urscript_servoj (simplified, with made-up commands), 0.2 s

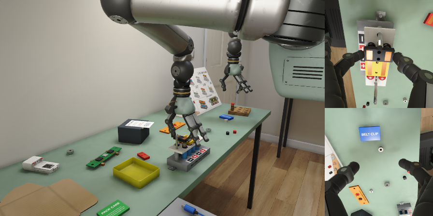R joints 121 76 -126 104 -83 5 -54, 446 -484 178, 0 -1 -100, -99 17 0, 66, tips 0 -43 141, 23 103 129, 0 41 143, -23 103 129. L joints 100 24 -113 121 -70 -2 3, 406 93 110, 0 1 -100, 100 -2 0, 47, tips 0 33 144, 23 -82 144, 0 -32 146, -23 -89 140. Torso joints 744. Base. Camera -1 737 428, 58 -77 -27, -80 -60 -1
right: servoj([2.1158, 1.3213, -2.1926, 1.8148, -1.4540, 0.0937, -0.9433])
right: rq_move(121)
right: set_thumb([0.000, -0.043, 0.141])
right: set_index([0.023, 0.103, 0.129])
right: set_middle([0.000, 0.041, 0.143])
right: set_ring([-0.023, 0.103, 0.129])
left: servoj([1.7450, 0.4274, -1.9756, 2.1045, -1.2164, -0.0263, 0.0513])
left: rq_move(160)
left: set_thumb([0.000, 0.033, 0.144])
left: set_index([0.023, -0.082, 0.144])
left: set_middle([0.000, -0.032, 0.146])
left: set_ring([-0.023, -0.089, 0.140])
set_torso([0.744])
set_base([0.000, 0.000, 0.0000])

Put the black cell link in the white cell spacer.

right: set_thumb([0.000, -0.042, 0.141])
right: set_index([0.023, 0.103, 0.130])
right: set_ring([-0.023, 0.103, 0.130])
left: servoj([1.7332, 0.4230, -1.9810, 2.0961, -1.2124, -0.0365, 0.0558])
left: rq_move(190)
left: set_thumb([0.000, 0.025, 0.143])
left: set_middle([0.000, -0.019, 0.144])
set_base([0.000, 0.000, 0.0001])
